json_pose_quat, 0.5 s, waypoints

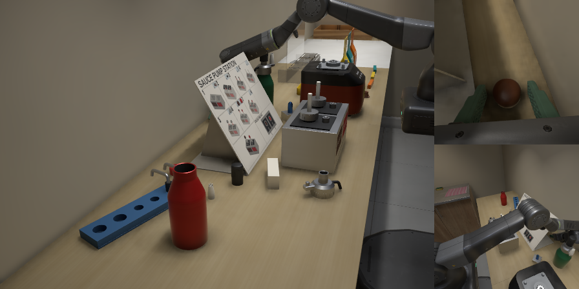R 802 84 19, 13 68 -72, 98 -20 0, 57. Base. Camera 262 1423 540, 35 -85 -40, -93 -36 -4
{"arm": {"position": [0.802, 0.084, 0.019], "rotation": [0.238, -0.717, -0.588, -0.288], "gripper": 0.057}, "base": [0.000, 0.000, 0.000]}

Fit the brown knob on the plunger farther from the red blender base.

{"arm": {"position": [0.802, 0.085, 0.019], "rotation": [0.235, -0.717, -0.589, -0.289], "gripper": 0.017}}
